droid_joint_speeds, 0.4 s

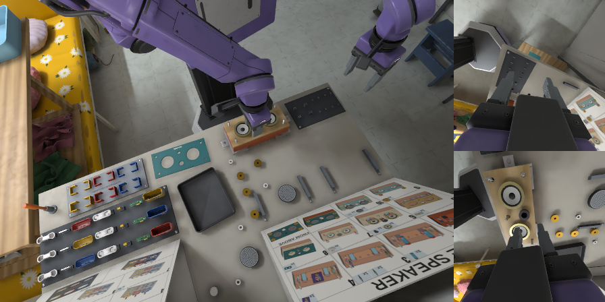R joints 152 16 32 122 -24 -54 -15, 401 -118 107, 0 0 -100, 99 -15 0, 34. L joints 128 48 56 111 84 93 -62, 465 198 141, 0 0 -100, 100 5 0, 63. Torso joints 635. Base. Camera 643 -291 685, -36 11 -93, 54 83 -11

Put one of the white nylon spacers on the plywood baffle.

[-0.06, 0.61, -0.25, 0.03, -0.47, -0.23, -0.95, 0.72, 0.00, 0.01, 0.00, 0.00, 0.00, 0.00, 0.00, 0.33, 0.000, 0.000, 0.000, 0.000]
